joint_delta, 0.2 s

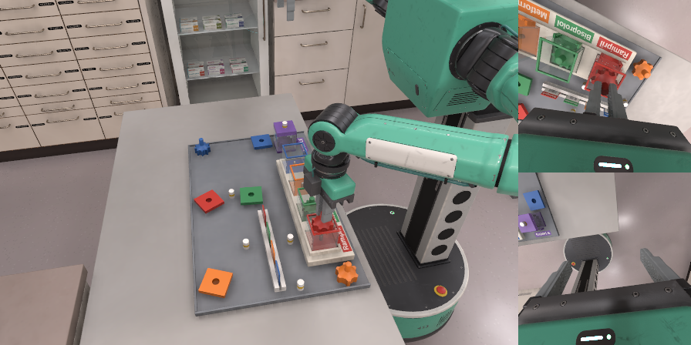R joints 123 61 -93 124 -62 102 -114, 416 -268 317, 0 0 -100, 0 -100 0, 110. L joints 113 71 -116 117 -85 82 56, 493 379 124, 1 0 -100, -21 98 -1, 12. Torso joints 665. Base. Camera 709 896 716, -12 -74 -66, -98 19 -3

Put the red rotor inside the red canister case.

L477500494501480477502495 B500500500
